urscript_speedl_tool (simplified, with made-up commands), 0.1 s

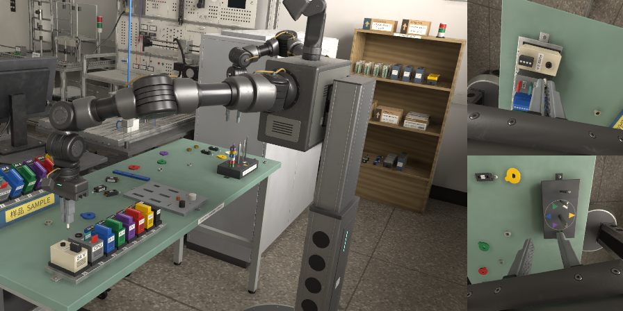R 45 518 2114, 0 100 0, 96 0 -28, 39. L -400 607 1173, 1 100 1, -89 0 45, 5. Base. Camera 761, 3 31 95, 100 -9 0

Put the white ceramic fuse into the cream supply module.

right: speedl(in_tool([0.000, 0.000, 0.000, 0.00, 0.00, 0.00]), a=5)
right: rq_move(166)
left: speedl(in_tool([0.023, 0.009, 0.110, 0.00, 0.00, 0.00]), a=5)
left: rq_move(255)
set_base([0.000, 0.000, 0.00])
